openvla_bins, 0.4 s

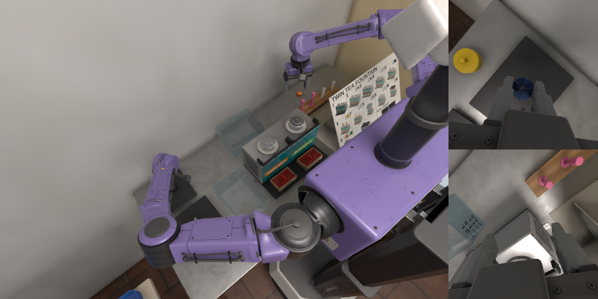R 303 -262 1037, 13 54 83, 98 -18 -4, 77. L -256 132 1034, -26 37 89, 41 -79 45, 28. Base. Camera 1004, -13 -54 -83

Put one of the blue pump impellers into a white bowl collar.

128 128 128 128 128 128 209 207 91 93 129 131 134 71 128 128 128
